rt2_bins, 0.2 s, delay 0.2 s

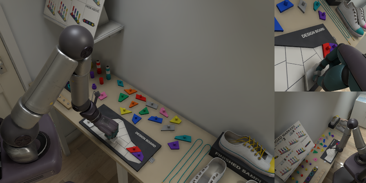R 377 51 56, 0 0 -100, 76 -65 0, 0, tips 15 36 125, 16 58 126, 6 44 65, -10 41 58, -22 41 52. Camera 208 -582 955, 31 65 -69, 90 -43 1

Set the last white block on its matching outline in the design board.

0 128 128 128 128 128 128 255 128 128 128 128 128 128 128 128 128 128 128 128 128 128 128
